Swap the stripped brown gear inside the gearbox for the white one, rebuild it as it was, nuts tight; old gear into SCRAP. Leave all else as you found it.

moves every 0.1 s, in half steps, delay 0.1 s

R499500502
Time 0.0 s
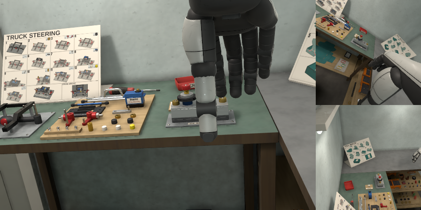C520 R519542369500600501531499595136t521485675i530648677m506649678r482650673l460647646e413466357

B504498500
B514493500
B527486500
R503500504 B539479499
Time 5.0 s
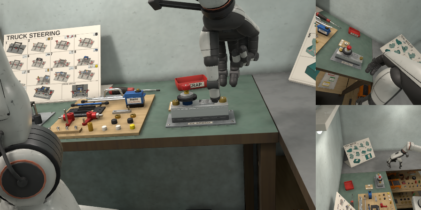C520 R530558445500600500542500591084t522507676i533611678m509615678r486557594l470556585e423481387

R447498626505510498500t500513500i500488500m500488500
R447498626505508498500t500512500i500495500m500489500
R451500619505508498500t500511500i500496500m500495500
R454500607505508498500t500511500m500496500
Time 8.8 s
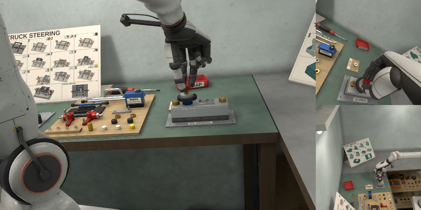C520 R512568488501600502537498593017t522548677i533585678m509588678r486557593l470556584e429481385

R500498500502446501500t501523492r500500496l501501496
R502498501501442503500t501523492m500488495r500500496l501501496
R502498501499436502500r500501496
R499498502499430502500r500501496l500501497
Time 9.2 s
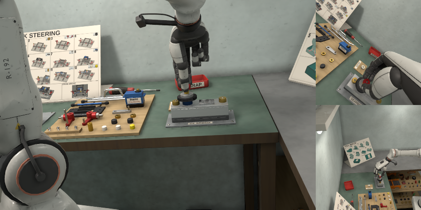C520 R512568488501600503495497600015t523549676i533584677m509587677r486557587l470557578e437481391

R499498502499438502500r500501496l500501497
R499498502498450504500
R499498502498472504500r500501497l500501497
R499498502500490504500
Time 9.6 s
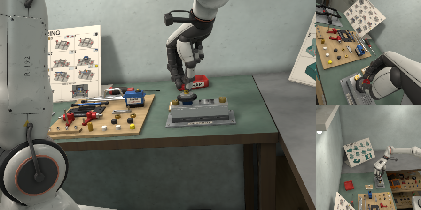C520 R512568488500600503455498589015t523549676i533584677m509587677r486558583l470558575e449483400

Rt499524492m499489496r499502498l500501498
R496498503
Rt499518494i499493498m500492497
Rt500506498i500498499m500498499r500499500
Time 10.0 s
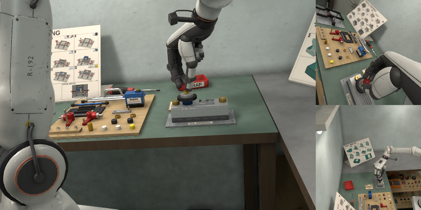C520 R512568488498600503453497588015t523549677i533583677m508587677r486560580l469559573e451483401

R497496501t501500500i500501500m501501500r501499501l500500501
R497496501t501500500i500502500m500502500
Rt500499500i500503500m500502500
Rt500499499i500503500m500503500
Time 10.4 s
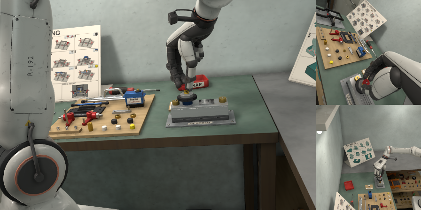C520 R512568488498600503453497588020t523545677i533585677m509588678r487559581l469559573e451483401

R498498499t500495499i500506500m500506500r500499502l501499501
Rt499489499i500511500m500511500r499499503l500499502
R498496499499504497500t499488500i500511501r499499508l501497505
R498496499499520497500t499493500i500508501l500499504
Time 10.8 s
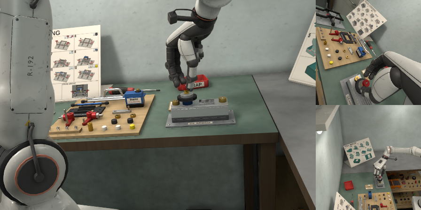C520 R512568488498600503453497588038t522537676i533595677m509598678r486558584l469558575e451483401

R500496500500540500500m500501500r500499505l501497505
R500496500502556501500r500500503l501498504
R497496501501566498500r500500503l501499504
R497494501501560498500r500500503
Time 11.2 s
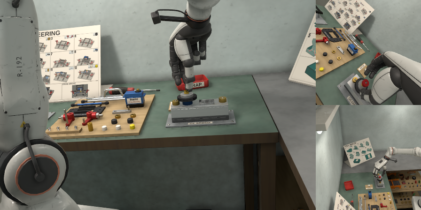C520 R512567488499600502485498599046t522532676i533600678m509600678r486557591l470555582e444482397

R500494500502544496500r500500502l501500502
R500498500502524496500l500500502
hold
hold
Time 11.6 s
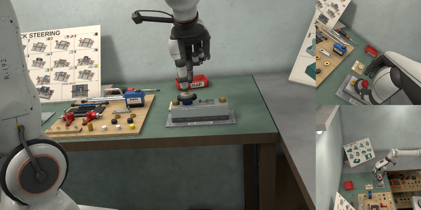C520 R512567489500600503513497599046t522532676i533600678m509600678r486557594l470555585e435481390

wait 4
R499500497
hold
hold
R498498499
hold
R501502507
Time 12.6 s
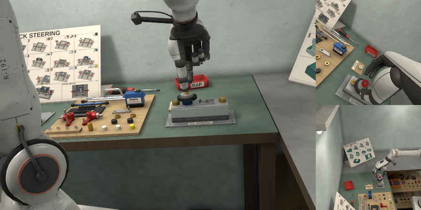C520 R512567489501600503512497599046t522532676i533600678m509600678r486557594l469555585e435481390

R504506522
R512506529
R523502521
R528500516t499504500
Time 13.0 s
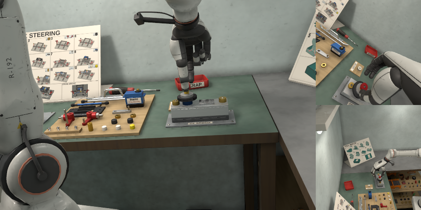C520 R514568493500600502512498599051t523527677i533600678m509600678r486557594l469555585e437481392

R523500525t498508500
R508500533t499510499
R490498533t502511499
R476498526t505510499
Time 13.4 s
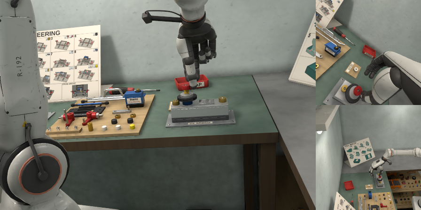C520 R518568498500600502512498599049t516530677i533600678m509600678r486557594l469555585e442481397

R466498514t506506500
R462498499t508503500
R465498485t508497501
R476498472t504494501
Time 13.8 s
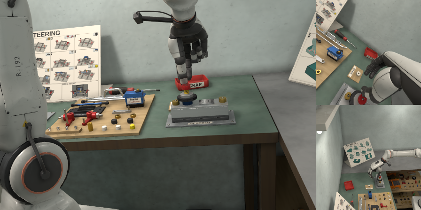C520 R511568500501600502512497599037t522541676i533600678m509600678r486557594l469555585e441481396

R490498466t502492501
R508498466t500490501
R523500472499500502500t497492501
R532500485t495494501
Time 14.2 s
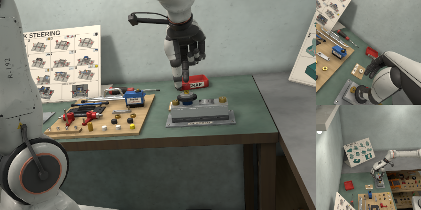C520 R510568494500600503512497599044t528535676i533600678m509600678r486557594l469555585e436481392

R537500498t492496501
R532498512t492501500
R523498525t493505499
R508498533t496508499
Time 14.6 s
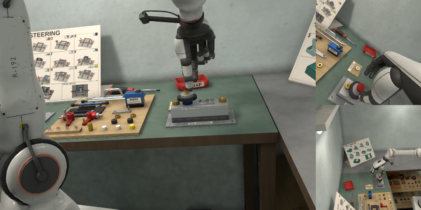C520 R517568494500600503512497599054t520525678i533600678m509600678r486557594l469555585e440481394

R492498534t499510499
R478498525t503510499
R466498514t506508499
R462498501t509504499
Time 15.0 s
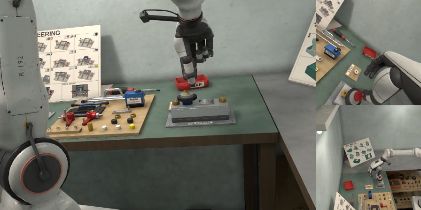C520 R515568500500600502512498599043t512535676i533600678m509600678r486557594l469555585e443481397

R463498485t512499501
R476498472t509494502
R490500466t505491502
R508500466t501489502
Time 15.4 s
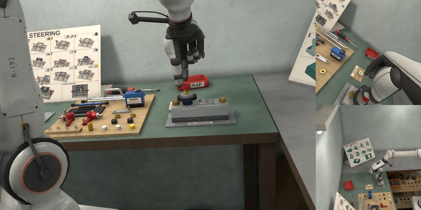C520 R509567498500600503512497599038t526541675i533600678m509600678r486557594l469555585e438481393

R521498472t498491501
R531498484t496493501
R537498498t494497500
R534500513t493501500
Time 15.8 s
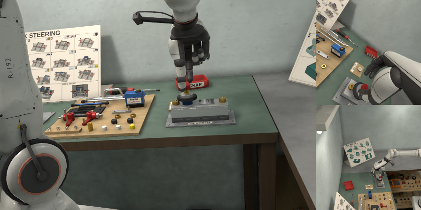C520 R513567493500600503512497599051t527527677i533600678m509600678r486557594l469555585e437481392

R523500525t493505499
R506498532t496508499
R492498534t499510499
R477498527t503510499
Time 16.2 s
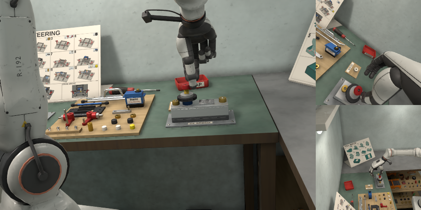C520 R518568498500600502512498599053t515526677i533600678m509600678r486557594l469555585e442481396

R465498516t507509499
R462498501t509505500
R462496487t513502501
R473496473t511494502
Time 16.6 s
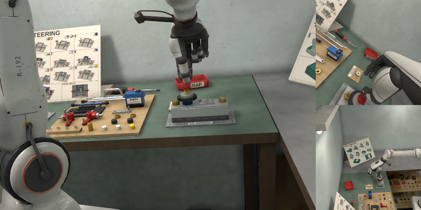C520 R512567500500600503511497599036t518542675i533600678m509600678r486557594l469555585e441481396

R490500466t506491502
R507500465t502490502
R521498472t499492501
R530498486t496494501
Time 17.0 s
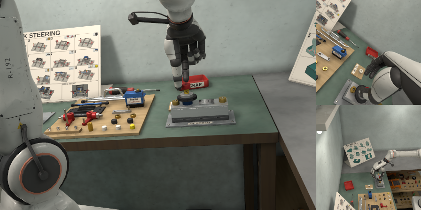C520 R510567494500600503512497599044t528534677i533600678m509600678r486557594l469555585e436481392

R536498500t494497500
R531500514t493501500
R523500525t493505499
R508498533t495509499
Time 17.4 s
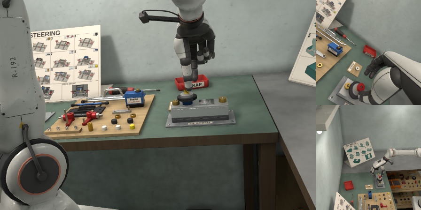C520 R517567494500600503512497599055t522524678i533600678m509600678r486557594l469555585e440481394

R492498534t499511499
R477498528t503511499
R465498516t507510499
R462498501t508505500
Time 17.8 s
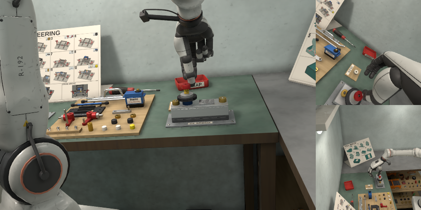C520 R516567500500600502512498599046t514533676i533600678m509600678r486557594l469555585e442481397

R462498487t513501501
R473498473t510494501
R490500466t505491501
R507498468t502489502
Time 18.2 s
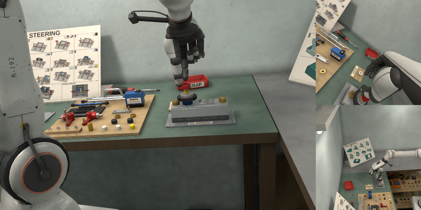C520 R509567497500600503512497599037t526541675i533600678m509600678r486557594l469555585e438481393

R521500472t498491502
R531500484t496493501
R536500500t493495500
R533498515t492499500
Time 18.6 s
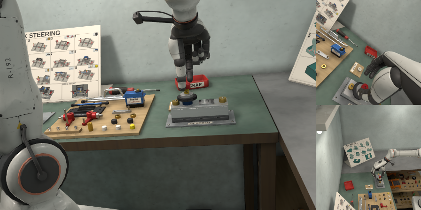C520 R513567493500600503512497599051t528528677i533600678m509600678r486557594l469555585e437481392

R523498525t492505499
R506498532t495508499
R492498534t499510499
R477498527t503511499
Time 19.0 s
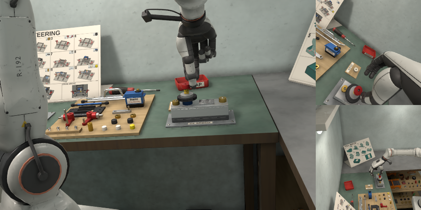C520 R518567498500600502512498599053t515525677i533600678m509600678r486557594l469555585e442481396

R465498516t507510499
R462498501t508505500
R461498489t513501501
R472498475t511494502
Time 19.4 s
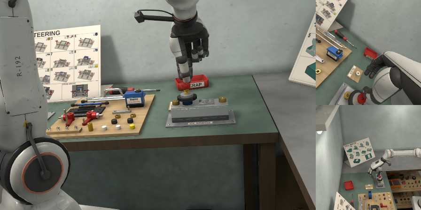C520 R513567501500600503511497599036t515542674i533600678m509600678r486557594l469555585e441481396

R490498466t505492502
R507498468t501493501
R522500475t498494501
R522500475t496496500
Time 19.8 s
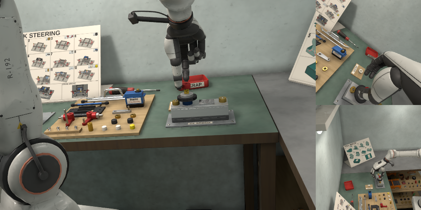C520 R510567494500600503512497599045t527533677i533600678m509600678r486557594l469555585e436481392

R509498469t495499500
R498498472t496501500
Rt498502500
R499500497
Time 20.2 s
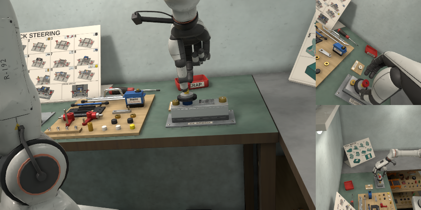C520 R512567489500600503512497599048t523531677i533600678m509600678r486557594l469555585e435481390

hold
hold
R502498514
R508498529
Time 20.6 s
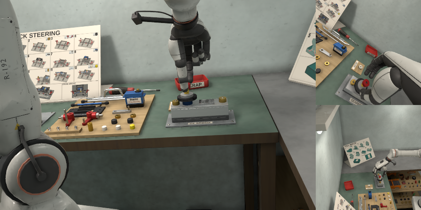C520 R512567489500600503512497599046t522532677i533600678m509600678r486557594l469555585e435481390

R518500527
R525500517
R523500521t500505499
R514500530t501507499
